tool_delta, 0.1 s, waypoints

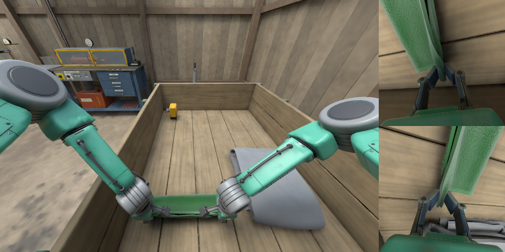R 128 590 213, 1 99 15, -1 -15 99, 8. L -158 590 211, 0 99 13, 1 13 -99, 7. Base. Camera 1211, 0 58 82, 100 0 0

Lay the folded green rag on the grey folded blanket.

R500553431501501501499 L501439431500500500501 B501500500
